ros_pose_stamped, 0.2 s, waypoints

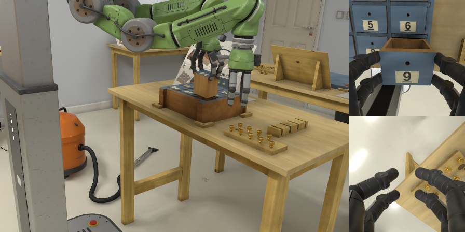R 325 -513 174, 0 1 -100, 71 70 0, 23, tips 18 -19 147, 18 19 147, -18 19 147, -18 -19 147. L 470 -228 187, 9 8 -99, 0 -100 -8, 69, tips 18 43 146, 18 -42 146, -18 -42 146, -18 43 146. Base. Camera -399 -1126 435, 59 74 -32, 79 -62 4
right_pose: {position: {x: 0.3252, y: -0.5125, z: 0.1738}, orientation: {x: -0.385, y: -0.923, z: -0.003, w: 0.002}}
right_gripper: {position: 0.0225}
right_thumb: {thumb_x: 0.0183, thumb_y: -0.0190, thumb_z: 0.1466}
right_index: {index_x: 0.0184, index_y: 0.0195, index_z: 0.1468}
right_middle: {middle_x: -0.0184, middle_y: 0.0192, middle_z: 0.1466}
right_ring: {ring_x: -0.0184, ring_y: -0.0192, ring_z: 0.1467}
left_pose: {position: {x: 0.4705, y: -0.2280, z: 0.1866}, orientation: {x: -0.998, y: 0.000, z: -0.045, w: 0.039}}
left_gripper: {position: 0.0692}
left_thumb: {thumb_x: 0.0185, thumb_y: 0.0432, thumb_z: 0.1462}
left_index: {index_x: 0.0184, index_y: -0.0420, index_z: 0.1465}
left_middle: {middle_x: -0.0184, middle_y: -0.0419, middle_z: 0.1465}
left_ring: {ring_x: -0.0184, ring_y: 0.0432, ring_z: 0.1464}
base: {forward: 0.0000, left: 0.0000, turn_left: 0.000}

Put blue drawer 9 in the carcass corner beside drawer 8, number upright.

right_pose: {position: {x: 0.3251, y: -0.5124, z: 0.1740}, orientation: {x: -0.385, y: -0.923, z: -0.003, w: 0.002}}
right_gripper: {position: 0.0223}
right_thumb: {thumb_x: 0.0183, thumb_y: -0.0192, thumb_z: 0.1466}
right_index: {index_x: 0.0184, index_y: 0.0192, index_z: 0.1469}
right_middle: {middle_x: -0.0184, middle_y: 0.0200, middle_z: 0.1467}
right_ring: {ring_x: -0.0184, ring_y: -0.0200, ring_z: 0.1467}
left_pose: {position: {x: 0.4707, y: -0.2268, z: 0.1827}, orientation: {x: -0.998, y: -0.001, z: -0.046, w: 0.035}}
left_gripper: {position: 0.0543}
left_thumb: {thumb_x: 0.0185, thumb_y: 0.0149, thumb_z: 0.1404}
left_index: {index_x: 0.0184, index_y: -0.0001, index_z: 0.1347}
left_middle: {middle_x: -0.0184, middle_y: -0.0001, middle_z: 0.1347}
left_ring: {ring_x: -0.0184, ring_y: 0.0008, ring_z: 0.1347}
base: {forward: 0.0001, left: 0.0000, turn_left: 0.000}
